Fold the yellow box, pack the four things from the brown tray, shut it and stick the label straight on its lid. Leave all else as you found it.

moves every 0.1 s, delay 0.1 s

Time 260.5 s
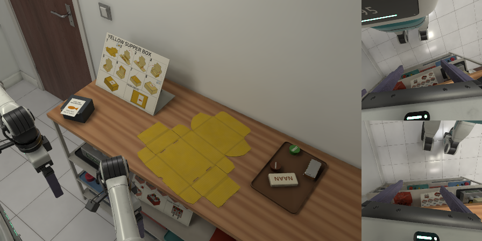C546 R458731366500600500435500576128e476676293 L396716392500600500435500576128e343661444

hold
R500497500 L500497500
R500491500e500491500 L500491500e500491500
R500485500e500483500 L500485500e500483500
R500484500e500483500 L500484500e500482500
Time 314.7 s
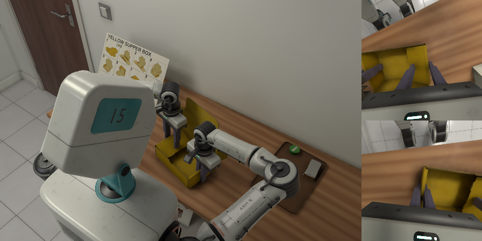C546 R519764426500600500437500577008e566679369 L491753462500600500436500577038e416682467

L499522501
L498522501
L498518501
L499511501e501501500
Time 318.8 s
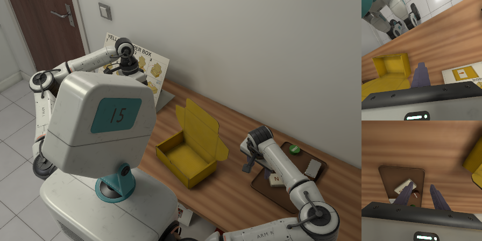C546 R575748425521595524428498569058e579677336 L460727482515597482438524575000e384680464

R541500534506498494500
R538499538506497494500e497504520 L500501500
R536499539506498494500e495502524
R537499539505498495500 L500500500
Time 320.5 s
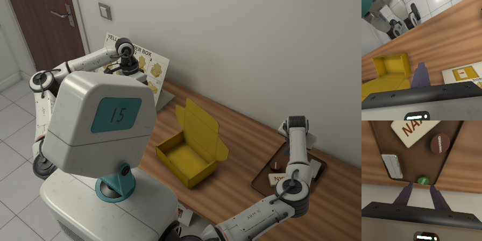C546 R618754458532587538424500565058e573689361 L460728482515597481438524575000e384680464

R498514504
R499513501
R500512500
R500511500
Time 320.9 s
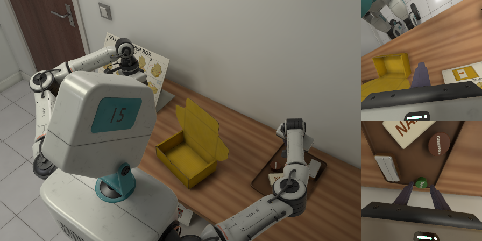C546 R617759460532587538424500565058e572691363 L460728482515597481438524575000e384680464

R500506500
hold
R500500500
R500500500500500500497
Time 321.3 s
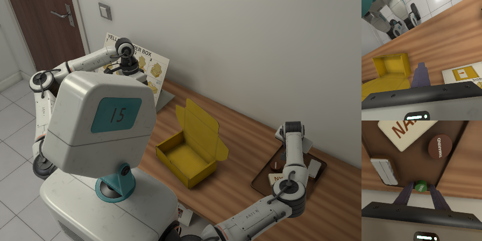C546 R617762460532587538424500565058e572693363 L460728482515597481438524575000e384680464

hold
hold
R500500500500500500497
hold
R500500501500500500497
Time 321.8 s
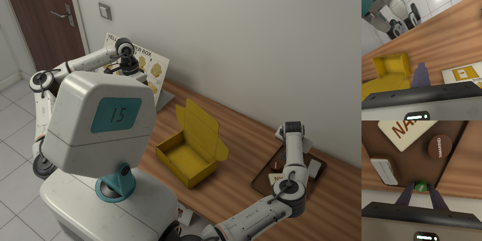C546 R617762460532587538424500565052e572693363 L460728482515597481438524575000e384680464

hold
R500500500500500500497
hold
R500500500500500500497
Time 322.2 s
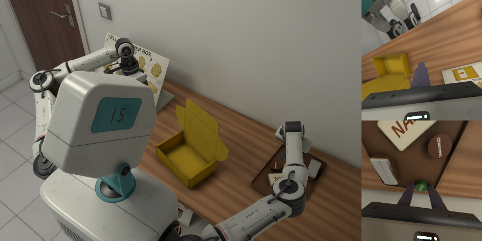C546 R617762460532587538424500565046e572693364 L460728482515597481438524575000e384680464

R500500500
R500500500500500500497
hold
hold
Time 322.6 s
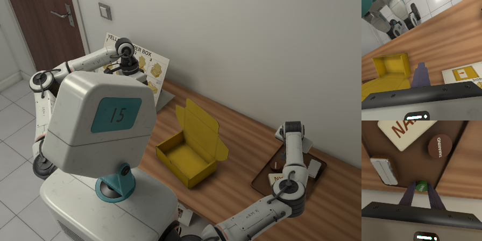C546 R617762460532587538424500565041e572693364 L460728482515597481438524575000e384680464

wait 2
R500486500
R499473499
R495466492500501500500
R490467483500502500500
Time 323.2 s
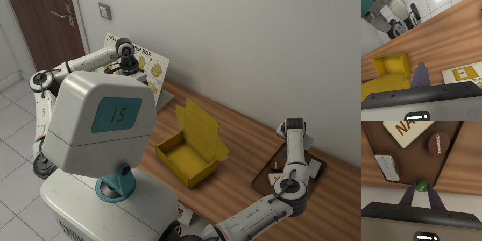C546 R617756460532587538424500565041e572690363 L460728482515597481438524575000e384680464

R482471473500503500500
R474477466500503500500e511478461
R467482464500503500500e508480462
R463486464499503501500
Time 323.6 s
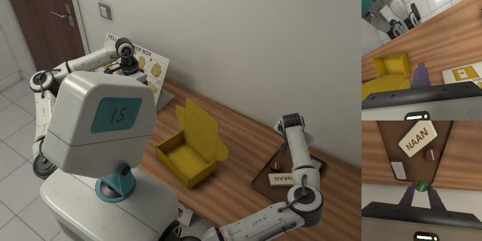C546 R609743449534586537427500568041e577680349 L461728482515597481438524575000e384680464

R459491467499503501500
R457493470499503501500
R455496473499503501500
R452498475
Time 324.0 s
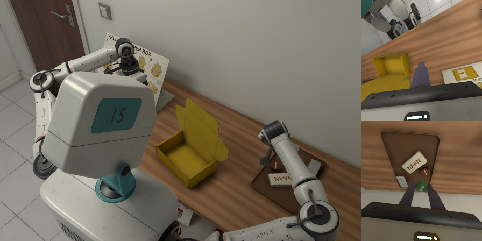C546 R592738434536586536430500571041e579675335 L460728482515597481438524575000e384680464

R451500477499502500500
R451501479499503500500e497490502
R449502484499502501500e494486511
R448503489499502501500
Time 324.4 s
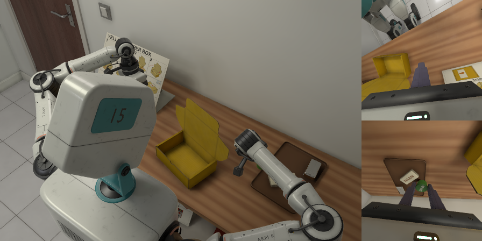C546 R571737423538586534432500574041e578672333 L460728482515597481438524575000e384680464

R447504494
R446505498500501501500
R447506503500502501500
R448505508
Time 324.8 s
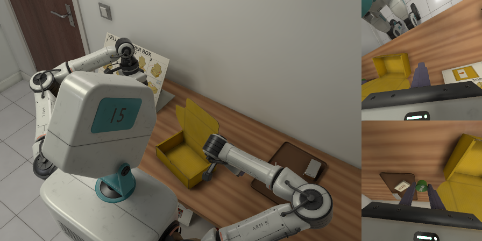C546 R547739419538586533434500575041e574667345 L460728482515597481438524575000e384680464

R451504518e470490549
R455504527500501501500e466493548
R461504534
R467503539
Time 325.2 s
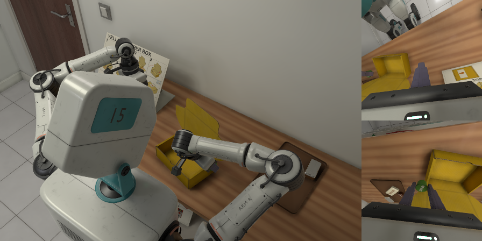C546 R525741427539586532436500577041e560662367 L460728482515597482438524575000e384680464

R473500545
R480500546500500500500
R488507536
R494514522
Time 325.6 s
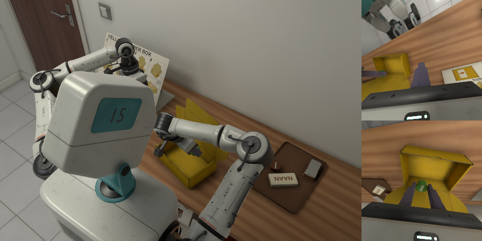C546 R512741445539587531437501578041e546665382 L460728482515597482438524575000e384680464

R499510510
R500504504
hold
hold
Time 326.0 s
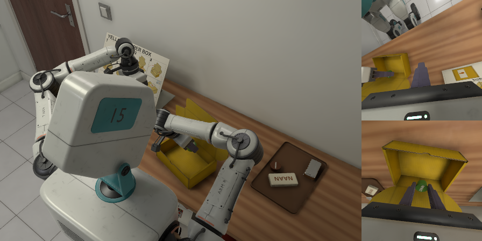C546 R510746451539587531437500577041e542669386 L461728482515597482438524575000e384680464

hold
hold
R501510499
R502520499501501500500
R502526499
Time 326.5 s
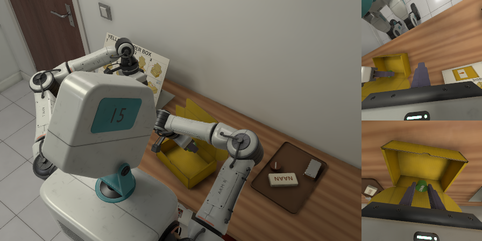C546 R511747451539587532437500577041e543669386 L460728482515597481438524575000e384680464

R500526500
R499522500
R500515500
R500512500
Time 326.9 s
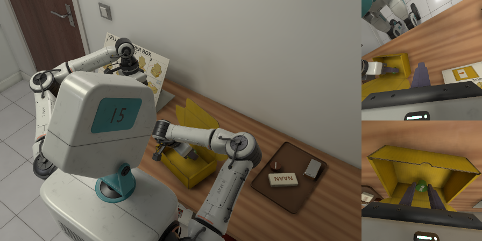C546 R511758451539586532437500578041e542675389 L460728482515597481438524575000e384680464

R500509500500500501508
R500505500
hold
R500501500
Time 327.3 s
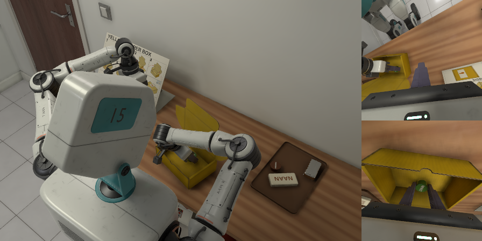C546 R511762451539587532437499578041e543677389 L460728482515597481438524575000e384680464

hold
R500500500
hold
hold
R500488500
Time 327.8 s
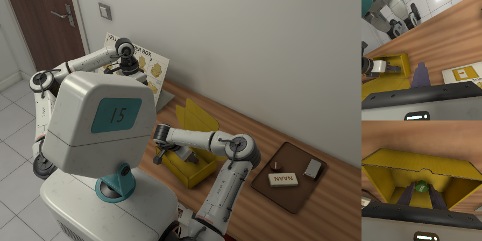C546 R511762451538587532437499578049e543677389 L460728482515597481438524575000e384680464

R500475500
R502463498
R506458494
R518469483499500500500
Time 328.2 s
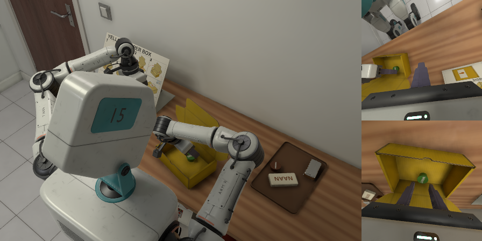C546 R512750450538587532437499578049e544672387 L460728482515597481438524575000e384680464

R530486471
R535496464499499500500e534491465
R534499462498499501514e533493461
R533499461498499501500
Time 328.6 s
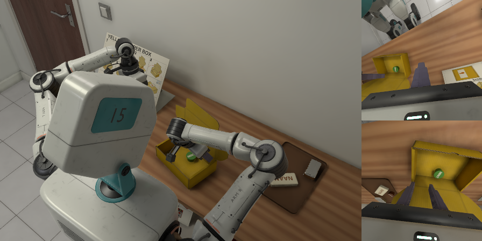C546 R525744437538587532436499577049e555666375 L461728482516597481438524575000e384680464

R532500460497498502500
R533500460495496503500
R535500464493494505500
R540501478491492507500
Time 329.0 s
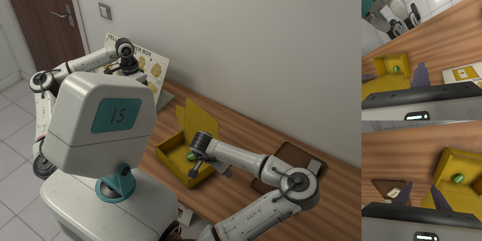C546 R540743420532590529432500573063e570667354 L460728482516597481438524575000e384680464

R544502494490491508500
R546504508491492507500
R545504517493492506500e503508500
R544504522494493505500
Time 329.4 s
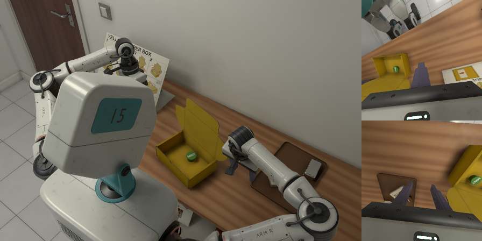C546 R559744419518596520423501564063e578674338 L460728482516597482438524575000e384680464

R543504525494494504500
R543505525495495503500
R543504526496495503500
R542505526496495503500
